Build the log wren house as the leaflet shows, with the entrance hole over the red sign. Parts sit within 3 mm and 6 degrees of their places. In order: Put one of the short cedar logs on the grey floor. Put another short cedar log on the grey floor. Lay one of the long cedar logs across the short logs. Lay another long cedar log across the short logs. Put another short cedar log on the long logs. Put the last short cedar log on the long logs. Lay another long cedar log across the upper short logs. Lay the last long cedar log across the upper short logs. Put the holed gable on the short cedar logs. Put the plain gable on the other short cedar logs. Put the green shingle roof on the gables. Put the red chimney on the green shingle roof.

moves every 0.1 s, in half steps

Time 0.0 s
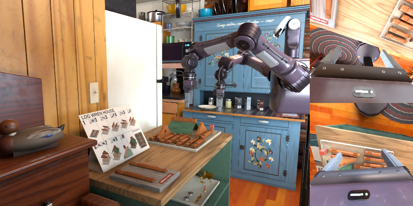C509 R601571643500600500473500404110e653487694 L542553566500600500527500596110e596472514

R501498499 L503498497
R501492499 L501494499
R501480499e496482498 L503480500e497484508
R501464499e496464498 L504462499e497466505
R504454499e496456498 L504452499e497458505
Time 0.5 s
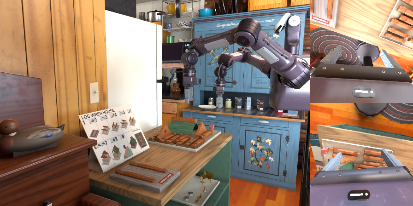C509 R601565643500600500473500404110e653483694 L542547566500600500527500596110e597468514

R506454498e496458498 L503454497e497460508
R503460497e495460497 L503462497e495462507
R501474499e493472498 L501476499e495474507
hold
hold
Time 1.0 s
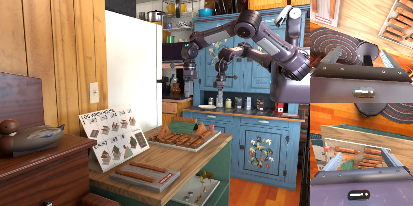C509 R601559643500600500473500404110e653474694 L542540566500600500527500596110e596460514

hold
R501498499
hold
B501501500
B505506502
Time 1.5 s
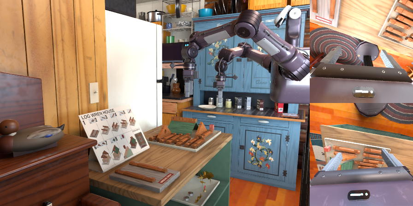C509 R601558643500600500473500404110e652475694 L542540566500600500527500596110e596460514

B510514505
B515523507
B521530510
B526536512
B529542514
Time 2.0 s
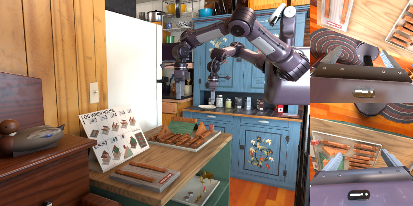C509 R584559627500600500477500403110e636474682 L528540549500600500523500597110e586460501

B532547515
B535551517
L506498498 B537553518
B539555518
B539556518
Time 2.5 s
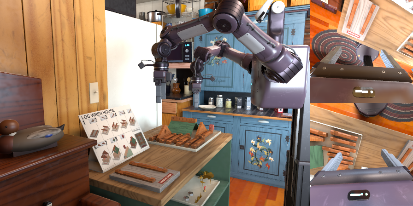C509 R554559598500600500483500401110e604475656 L503540516500600500517500599110e565460472

B538555519
B537553518
B535550517
B532547515
B529542514
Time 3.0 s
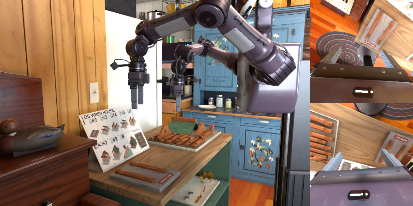C509 R527559566500600500490500401110e572474628 L482540481500600500510500599110e546460441

B525536512
B521529510
B516522507
B510514504
B504506502
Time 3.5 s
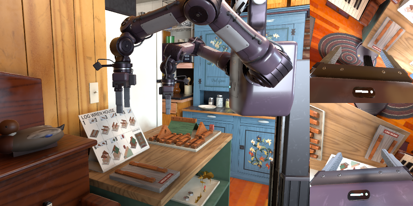C509 R515559551501600500493500400110e557475613 L472541465500600500507500600110e537460425

hold
hold
hold
hold
hold
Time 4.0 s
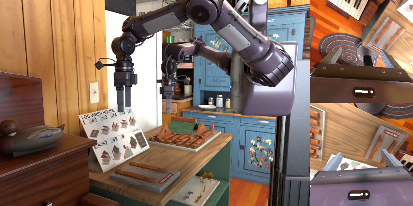C509 R516558553500600500493500400110e556475612 L473540466500600500507500600110e536460425

hold
hold
hold
hold
R502504514500496500460e506494500 L503498492
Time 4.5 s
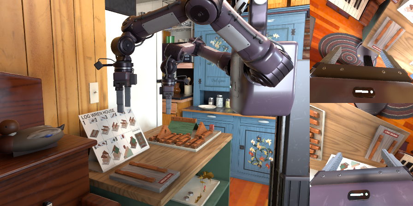C509 R516559553500600500493500400110e556475612 L473540465500600500507500600110e536460424

R498512531500492500460e517488507 L501500480
R495518552500486500460 L499500466
R497524569500480500500 L500500452
R503534585500476500460 L499498442
R506538594501472501460 L498498438
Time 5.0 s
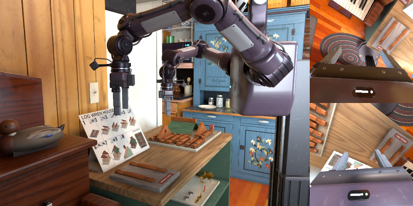C509 R515566571501600500511500401068e565477619 L472540454500600500507500600110e538460419

R513540596501470501460e549530537 L498498435
R518540593501470501471 L498498435
R524540591501468501500 L500500439e508500488
R533542588501468499500 L499500448
R543542585500468500500 L501498462
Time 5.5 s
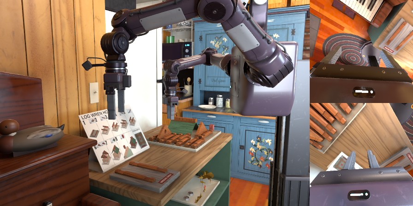C509 R521578596501600500539499408032e581488630 L471540438500600500507500600110e542461413

R549544580501466501500 L502498475
R558544574501466501500e573568519 L502498487
R564544569500466500500
R573544564501468499500
R574542557503468500500e581534495 Le494502505
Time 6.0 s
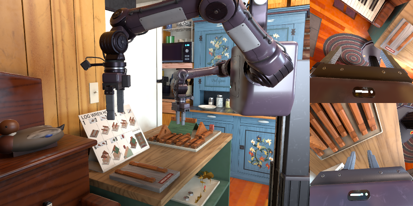C509 R538590615500600499566499424032e605507634 L471540436500600500507500600110e542461412

R578544549501470501500e580514491
R588550548503468500500e584498487
R587552541503472500500e572488485
R580554530500476500500e558488484
R568558523500480500500
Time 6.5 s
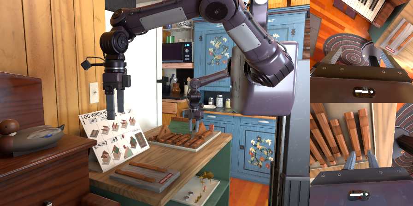C509 R559605627500600500583500444032e626507630 L471540436500600500507500600110e542461412

R554560516501484501500
R535550509501490501500
R518536503500496500500
R504518499
hold
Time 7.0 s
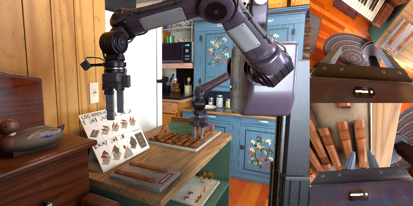C509 R565615629500600500586500449032e628506629 L471540436500600500507500600110e542461412

hold
hold
hold
R503498497 L503500497
R504496496 L504500496
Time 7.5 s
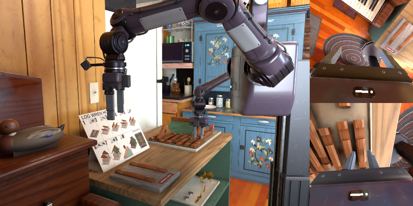C509 R566615628500600500586500449032e629506629 L471540436500600500507500600110e542461412

hold
L504498496
R500498497
hold
hold
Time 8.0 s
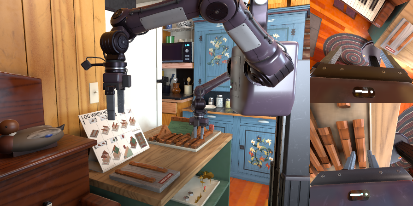C509 R566615628500600500586500449032e629506629 L471540436500600500507500600110e542461412

R500508497
R500518497500498500500
R500530497
R500536497
R501530499
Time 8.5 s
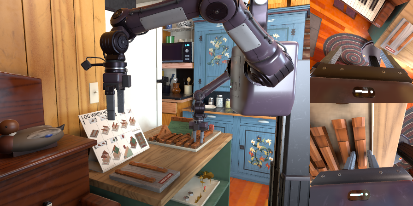C509 R565622628500600500586500450032e624506631 L471540436500600500507500600110e542461412

R501518499
R501508499
hold
R503498497
R503498497501500501467
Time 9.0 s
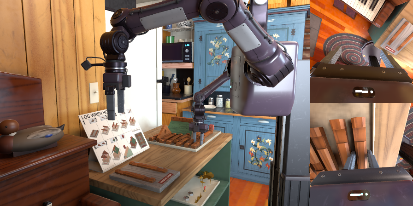C509 R565624628500600500586500450032e622506631 L471540436500600500507500600110e542461412

hold
hold
hold
R501496499
R500482497
